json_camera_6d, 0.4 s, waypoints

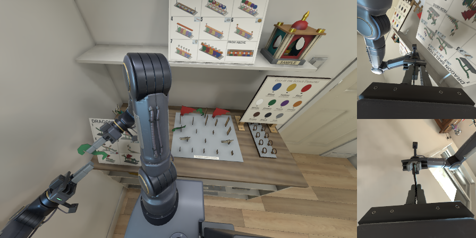R -347 121 473, -67 66 -33, 55 15 -82, 3. L -360 192 482, 67 -65 35, -56 -15 81, 18. Base. Head -86 49. Camera 761, 0 -65 -76
{"right": {"position": [-0.347, 0.121, 0.473], "rotation": [0.491, 0.734, 0.469, 0.553, 0.153, -0.819], "gripper": 0.003}, "left": {"position": [-0.360, 0.192, 0.482], "rotation": [0.478, 0.742, 0.469, -0.563, -0.151, 0.813], "gripper": 0.018}, "base": [0.000, 0.000, 0.000], "head": [-1.499, 0.864]}

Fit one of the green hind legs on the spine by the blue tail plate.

{"right": {"position": [-0.352, 0.121, 0.471], "rotation": [0.485, 0.740, 0.466, 0.552, 0.155, -0.820], "gripper": 0.000}, "left": {"position": [-0.360, 0.192, 0.482], "rotation": [0.478, 0.742, 0.469, -0.563, -0.151, 0.813], "gripper": 0.018}, "base": [0.000, 0.000, 0.000], "head": [-1.497, 0.863]}
